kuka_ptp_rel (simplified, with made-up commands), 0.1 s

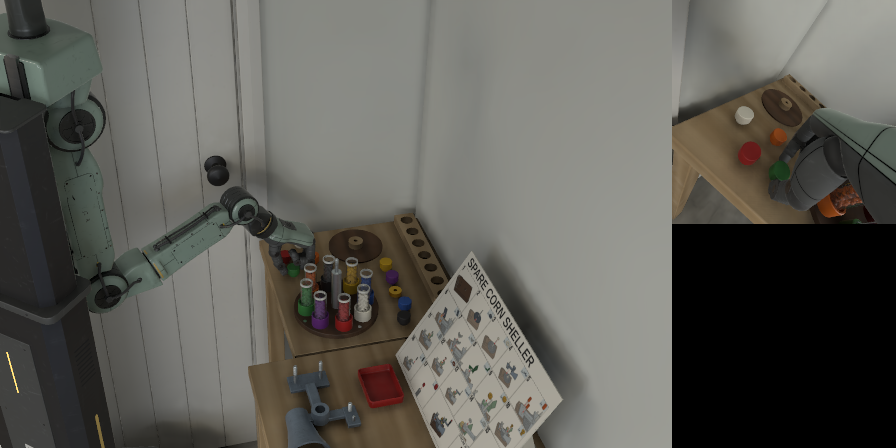R joints 31 -5 115 -6 -71 9, 481 -244 28, 3 -2 -100, 76 -65 4, 15, tips 19 31 148, 21 78 151, 8 52 89, -13 48 79. Torso joints 667. Base. Camera -1024 -1097 1415, 72 36 -59, 45 -89 1

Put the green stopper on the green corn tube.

GRIP(12.9)
SET_thumb({thumb_x 0.6, thumb_y 1.4, thumb_z -0.4})
SET_index({index_x -0.1, index_y -0.5, index_z -1.2})
